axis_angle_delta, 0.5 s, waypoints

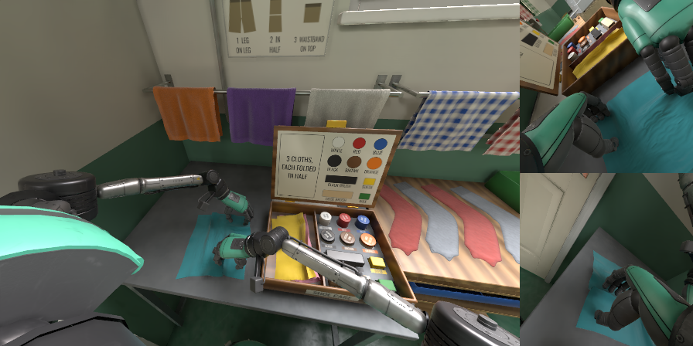R 285 251 21, -3 20 -98, -21 96 20, 44, tips 15 18 124, 21 77 126, 4 77 125, -13 77 122, -27 79 109. L 442 313 17, -3 7 -100, -31 95 7, 43, tips 15 -17 124, 21 -75 125, 4 -75 125, -12 -77 121, -28 -79 109. Base. Head 26 35. Camera 101 38 593, 70 36 -62, 44 -90 -2

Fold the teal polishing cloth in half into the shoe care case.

right position: 0.3 -1.3 -0.4; rotation: 0.78 0.62 -0.03 0.3; gripper: 4.5; thumb: 0.1 -0.1 0.1; index: 0.0 0.0 0.0; middle: 0.0 0.0 0.0; ring: 0.0 0.0 0.0; little: 0.0 0.0 0.0
left position: 0.8 -1.8 -0.4; rotation: 0.85 0.52 0.04 0.3; gripper: 4.8; thumb: 0.0 0.0 0.0; index: 0.0 -0.7 0.1; middle: 0.0 -0.4 0.1; ring: 0.0 0.0 0.0; little: 0.0 0.0 0.0
base: 0.0 0.0 0.0
